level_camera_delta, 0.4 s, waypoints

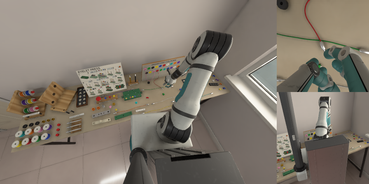R 289 815 549, -22 96 16, 78 27 -57, 38, tips 0 28 100, 16 -5 146, 15 21 147, -16 21 147, -15 -5 146. Base. Camera 917, 0 88 48, 100 0 0

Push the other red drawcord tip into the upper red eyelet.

R515508504501508500499t500500501i501500500m500500500r500500500l500500500 B500500500
